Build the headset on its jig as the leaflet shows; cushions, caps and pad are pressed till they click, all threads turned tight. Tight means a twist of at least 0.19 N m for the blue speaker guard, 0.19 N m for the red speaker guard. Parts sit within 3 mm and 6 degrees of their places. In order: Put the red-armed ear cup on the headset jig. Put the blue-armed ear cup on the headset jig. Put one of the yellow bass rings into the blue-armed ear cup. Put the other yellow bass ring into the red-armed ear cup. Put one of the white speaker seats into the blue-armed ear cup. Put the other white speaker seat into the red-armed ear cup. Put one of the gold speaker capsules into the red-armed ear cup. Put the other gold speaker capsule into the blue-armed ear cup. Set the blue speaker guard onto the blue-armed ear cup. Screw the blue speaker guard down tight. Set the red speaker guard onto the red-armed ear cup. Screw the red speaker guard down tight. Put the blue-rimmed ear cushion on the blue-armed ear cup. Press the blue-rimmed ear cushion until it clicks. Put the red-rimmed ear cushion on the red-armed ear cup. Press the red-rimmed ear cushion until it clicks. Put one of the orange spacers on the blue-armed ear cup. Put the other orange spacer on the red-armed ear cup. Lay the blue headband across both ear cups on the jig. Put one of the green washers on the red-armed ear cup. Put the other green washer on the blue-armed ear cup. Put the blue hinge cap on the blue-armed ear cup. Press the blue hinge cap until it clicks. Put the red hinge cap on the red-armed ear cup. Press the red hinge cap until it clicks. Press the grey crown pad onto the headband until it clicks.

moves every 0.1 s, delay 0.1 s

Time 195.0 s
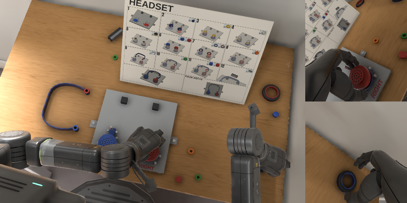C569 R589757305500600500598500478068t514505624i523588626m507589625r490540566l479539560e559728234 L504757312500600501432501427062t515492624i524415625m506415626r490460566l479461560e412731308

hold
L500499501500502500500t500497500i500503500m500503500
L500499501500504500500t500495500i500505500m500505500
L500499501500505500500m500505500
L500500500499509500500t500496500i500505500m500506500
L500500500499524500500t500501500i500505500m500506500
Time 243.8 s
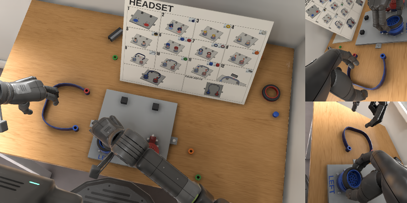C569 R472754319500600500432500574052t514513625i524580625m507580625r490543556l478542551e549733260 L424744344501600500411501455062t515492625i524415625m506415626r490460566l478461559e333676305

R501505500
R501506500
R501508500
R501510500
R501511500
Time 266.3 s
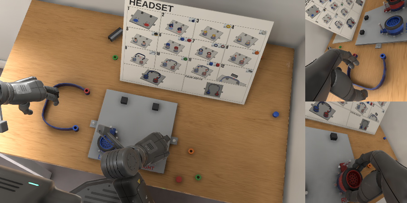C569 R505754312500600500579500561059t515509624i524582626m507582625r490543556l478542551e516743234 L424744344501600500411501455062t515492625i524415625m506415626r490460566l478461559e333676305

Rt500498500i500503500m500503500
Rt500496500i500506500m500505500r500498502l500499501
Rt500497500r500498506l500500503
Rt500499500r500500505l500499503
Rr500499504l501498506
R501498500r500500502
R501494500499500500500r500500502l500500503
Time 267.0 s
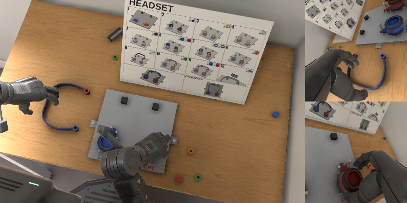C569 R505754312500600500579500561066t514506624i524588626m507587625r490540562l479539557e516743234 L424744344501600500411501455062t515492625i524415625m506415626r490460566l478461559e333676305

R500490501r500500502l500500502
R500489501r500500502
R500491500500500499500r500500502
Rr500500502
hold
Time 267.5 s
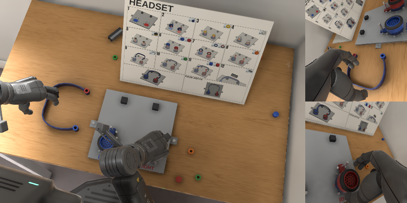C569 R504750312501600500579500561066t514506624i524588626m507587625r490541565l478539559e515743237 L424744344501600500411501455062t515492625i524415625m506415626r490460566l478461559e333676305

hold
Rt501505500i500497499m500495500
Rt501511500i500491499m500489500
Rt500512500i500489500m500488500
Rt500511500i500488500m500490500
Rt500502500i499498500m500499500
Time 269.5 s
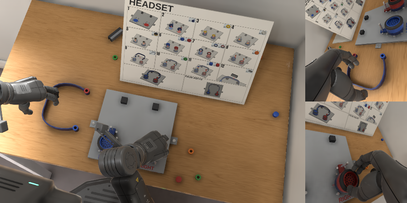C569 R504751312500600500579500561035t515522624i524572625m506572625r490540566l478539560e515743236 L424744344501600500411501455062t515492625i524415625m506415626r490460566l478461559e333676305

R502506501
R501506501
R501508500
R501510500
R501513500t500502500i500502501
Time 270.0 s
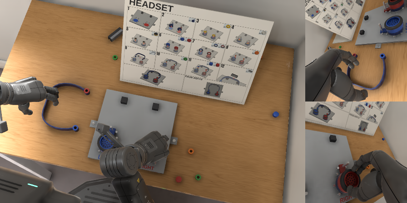C569 R505752312499600501579500561035t515520624i524570625m506571625r490540566l478539560e515743235 L424744344501600500411501455062t515492625i524415625m506415626r490460566l478461559e333676305

R501515500
R501517500t501503500m500502502
R501519500i501503501
R502500502500500500500t501504501i501504501m500503502
R501500500498500500500
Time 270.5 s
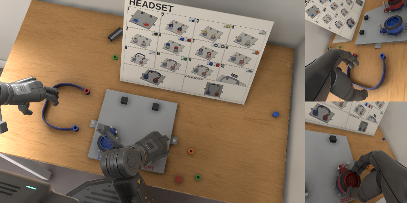C569 R505752313499600502579500561035t514520624i523570625m506570625r490540566l478539560e515743235 L424744344501600501411501455062t515492625i524415625m506415626r490460566l478461559e333676305

Rt501503500
Rt500500499i500499500m500501500
hold
R500502499500500500500
Rt500498500i500500499
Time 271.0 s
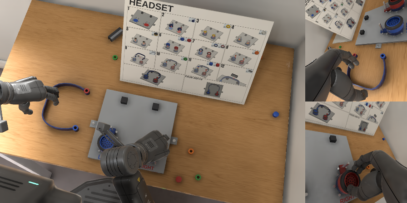C569 R505752313499600501580500561035t515523624i524572626m506573625r490540566l478539560e514743235 L424744344501600500411501455062t515492625i524415625m506415626r490460566l478461559e333676305

R500501499499500500500t500492500i500506499m500507500
Rt500485500i500512500m500514500
R501501499t500480500i500514500m500519500
Rt500486500
Rt500495500m500503500
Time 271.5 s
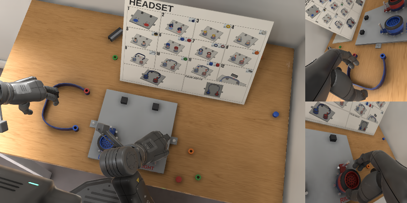C569 R505752312500600500580500561069t515504624i524586625m506591625r490540566l478539560e514743235 L424744344501600500411501455062t515492625i524415625m506415626r490460566l478461559e333676305

Rt500501500m500497500
R505495503500499499500t500503500
R512489506500497497500
R525489512500494495500
R538494518501491495500
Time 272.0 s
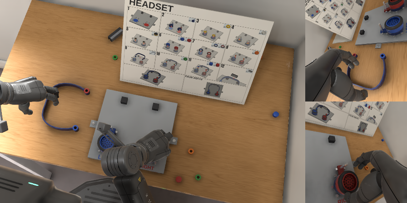C569 R509749314503600500577497564066t515506624i524587625m506588625r490540566l478539560e518743238 L424744344501600500411501455062t515492625i524415625m506415626r490460566l478461559e333676305

R547498522501488495500e541495505
R550499523501487495500e545492503
R551499523501487495500e544489501
R551499523502488495500e542487498
R550500523502488496500
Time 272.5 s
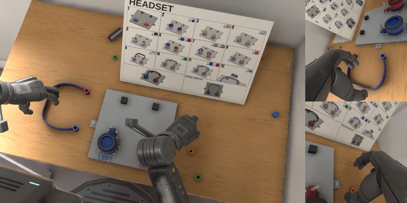C569 R535748326512599503561490579066t515506624i524587625m506588625r490540566l478539560e539739239 L424744344501600500411501455062t515492625i524415625m506415626r490460566l478461559e333676305

R550500523502487496500
R551500523502487496500
R551500522503488495500
R551500522503488495500
R550500522503487496500
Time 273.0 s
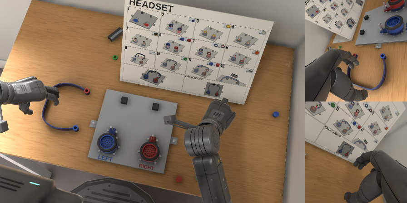C569 R558749336518598509543484589066t515506624i524587625m506588625r490540566l478539560e558729237 L424744344501600500411501455062t515492625i524415625m506415626r490460566l478461559e333676305

R550500522503487496500
R550500522503487496500
R550501523504487496500
R550501523504487497500
R550501523503487497500 L500500500
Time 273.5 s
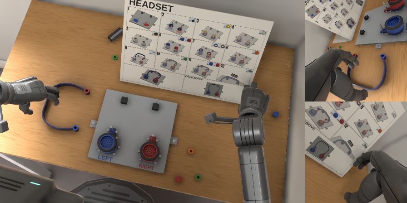C569 R586748349521596520518477596066t515506624i524587625m506588625r490540566l478539560e572717239 L425744344501600500411501455062t515492625i524415625m506415626r490460566l478461559e333676305

R549501523501488499500
R543501530500488500500
R535500539500488500500
R520501547501490500500
R505503550501494500500
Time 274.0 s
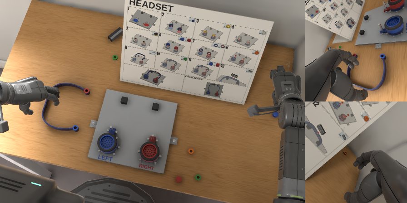C569 R606748364518595524499476597066t515506624i524587625m506588625r490540566l478539560e579707256 L425744344500600500411501455062t515492625i524415625m506415626r490460566l478461559e333676305

R495509546500497499500
R492517536
R494523522
R496525510
R498521502
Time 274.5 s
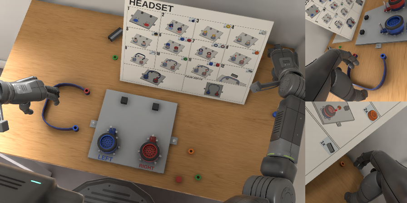C569 R605755382517595525496475597066t515506624i524587625m506588625r490540566l478539560e571708275 L425744344500600500411501455062t515492625i524415625m506415626r490460566l478461559e333676305

R498516500
R499509499
hold
hold
hold
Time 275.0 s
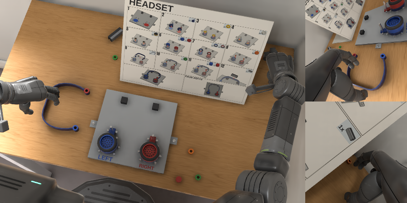C569 R605761382517595525496475597066t515506624i524587625m506588625r490540566l478539560e570709276 L425744344500600500411501455062t515492625i524415625m506415626r490460566l478461559e333676305

hold
hold
R499498499
R498498499
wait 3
Rt501501501i500502500
Rt523513501i500512499m500506501r500500502
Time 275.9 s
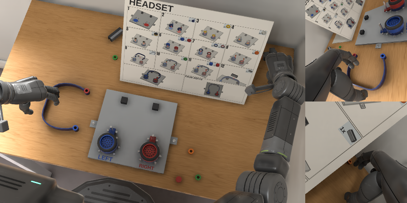C569 R605761382518595525496475597066t516507625i524588625m506588625r490540566l478539560e570709276 L425744344500600500411501455062t515492625i524415625m506415626r490460566l478461559e333676305

Rt548537491i501528493m500525500r499502524l501498508
Rt554561473i502544480m499545492r495536552l495513535
Rt530574457i502542475m498550482r493589539l484552542
Rt496565457m498536481r494596510l478577520
Rt483540473i501511489m499518487r497566483l485566495
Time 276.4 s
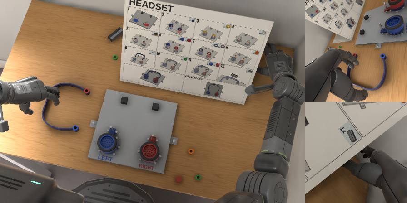C569 R605761382517595525496475597040t573586586i526639602m505643612r483617617l464584605e570709276 L425744344500600500411501455062t515492625i524415625m506415626r490460566l478461559e333676305

Rt486516490l493530488
R500499499t494502501i501496504m500489508l499510493
Rt494492511i502485514m500437520r502468517l501491506
Rt488485516i502478518m500398491r505415507l511449511
Rt479480515i502475517m501410449r507401465l519422484
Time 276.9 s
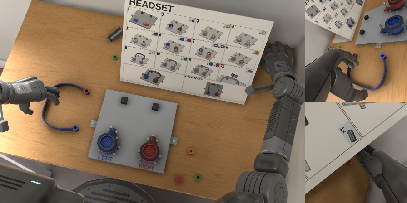C569 R605761382517595525496475597000t553595586i528628611m506586625r485603620l462600601e570709276 L425744344500600500411501455062t515492625i524415625m506415626r490460566l478461559e333676305

Rt480485509r505435439l516437459
Rt486491503i500489505l511473455
Rt495496501l504497475
Rt499497502m500501494
Rt500498501l500500497
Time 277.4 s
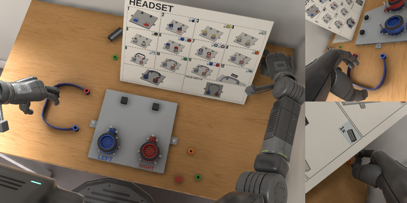C569 R605761382517595525496475597000t533579595i529610621m506540568r490538559l478537556e570709276 L425744344500600500411501455062t515492625i524415625m506415626r490460566l478461559e333676305

R500502500501499501500t500499500l500500498
R500504501
R501505501
R501504500
R500505499
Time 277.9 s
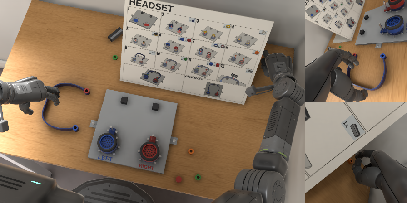C569 R605764382516595526495474597000t533578595i529610621m505540564r490538559l478537555e569709277 L425744344500600500411501455062t515492625i524415625m506415626r490460566l478461559e333676305

R499505499
R499505499
R500505500
R500505500
R500505500
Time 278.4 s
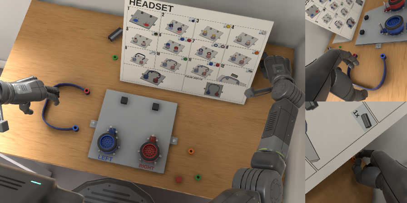C569 R605767382516595526495474597000t533578595i529610621m505540564r490538559l478537555e567710279 L425744344500600500411501455062t515492625i524415625m506415626r490460566l478461559e333676305

R500505499
hold
hold
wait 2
R500500497
R499500494
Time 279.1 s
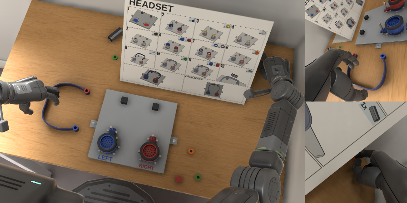C569 R605768382516595526495474597000t533578595i529610621m505540564r490538559l478537555e567710279 L425744344500600500411501455062t515492625i524415625m506415626r490460566l478461559e333676305

R499500490
R499501487
R499501484
R498501482i500499501
R498500479
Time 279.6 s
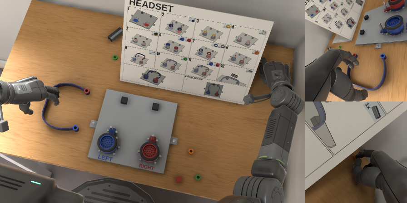C569 R604769375517595526495474596000t533578595i529611621m505540564r490538559l478537555e570713270 L425744344501600500411501455062t515492625i524415625m506415626r490460566l478461559e333676305

R497500478
R498500477
R498500477i500497501
R497501477
R497501476i500496501
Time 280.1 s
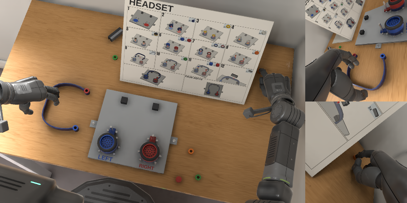C569 R603769364517595527495474596000t533578595i529611621m505540564r490538559l478537555e573714256 L425744344501600500411501455062t515492625i524415625m506415626r490460566l478461559e333676305

R498501477
R498501478
R498500480
R498501483i500497502
R499501486
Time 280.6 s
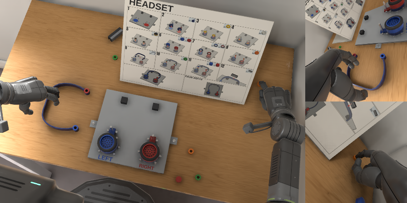C569 R601768354517595527495474596000t533578595i529610621m505540564r490538559l478537555e576713245 L425744344501600500411501455062t515492625i524415625m506415626r490460566l478461559e333676305

R499501489
R500501492i500497501
R500501495i500498500
R500501498
Ri500497501
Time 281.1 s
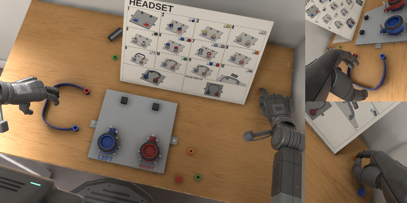C569 R601768350516595527495474596000t533578595i529610621m505540564r490538559l478537555e576712241 L425744344501600500411501455062t515492625i524415625m506415626r490460566l478461559e333676305

hold
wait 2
Re493508501
Re486516502
Re481521504
Re480521505
